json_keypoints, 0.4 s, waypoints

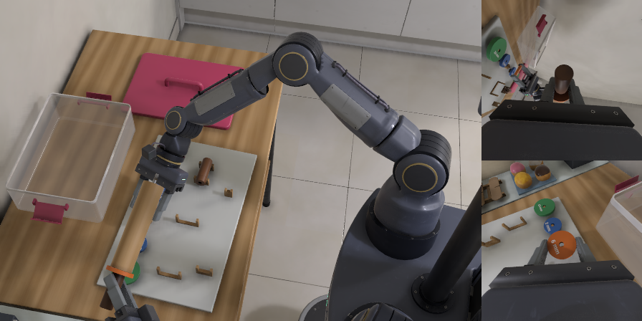R 634 -18 60, 19 73 -65, 96 -27 -2, 55. L 583 218 185, 71 -70 7, 25 35 90, 25. Base. Camera 202 624 1303, 17 -55 -81, -95 -31 0
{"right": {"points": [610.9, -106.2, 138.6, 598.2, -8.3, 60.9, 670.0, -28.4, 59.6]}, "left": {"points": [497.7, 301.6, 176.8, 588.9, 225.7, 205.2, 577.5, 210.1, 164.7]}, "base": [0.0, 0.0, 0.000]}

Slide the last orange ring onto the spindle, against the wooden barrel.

{"right": {"points": [597.6, -131.2, 161.9, 588.7, -8.9, 140.9, 651.8, -22.8, 133.9]}, "left": {"points": [497.8, 301.0, 176.9, 585.9, 220.9, 194.7, 580.8, 213.8, 176.7]}, "base": [0.0, 0.1, 0.000]}
